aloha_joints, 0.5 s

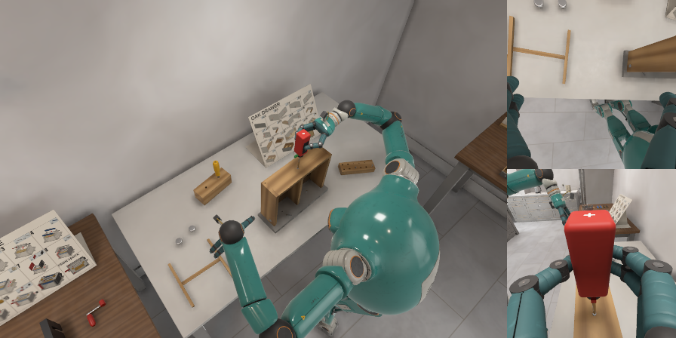R joints 56 76 -6 126 -59 44 -106, 413 -94 441, 27 94 -22, 96 -28 1, 35, tips 0 -26 144, 12 26 146, -12 26 146. L joints 145 109 -111 116 -64 76 -67, 419 337 326, 27 -28 -92, -21 -95 22, 126, tips 0 92 135, 12 -91 136, -12 -91 136. Torso joints 450. Base. Camera 42 684 1403, 37 -47 -80, -79 -61 -2
[2.532, 1.910, -1.941, 2.028, -1.111, 1.327, -1.175, 1.00, 0.000, 0.092, 0.135, 0.012, -0.091, 0.136, -0.012, -0.091, 0.136, 0.972, 1.335, -0.109, 2.203, -1.037, 0.766, -1.857, 0.27, 0.000, -0.026, 0.144, 0.012, 0.026, 0.146, -0.012, 0.026, 0.146, 0.450, 0.000, 0.000, 0.000]

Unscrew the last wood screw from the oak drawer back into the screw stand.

[2.538, 1.908, -1.936, 2.024, -1.109, 1.332, -1.174, 1.00, 0.000, 0.092, 0.135, 0.012, -0.090, 0.136, -0.012, -0.090, 0.135, 0.973, 1.327, -0.123, 2.199, -1.036, 0.794, -1.871, 0.16, 0.000, 0.016, 0.120, 0.012, -0.010, 0.131, -0.012, -0.010, 0.130, 0.449, 0.000, 0.000, 0.000]
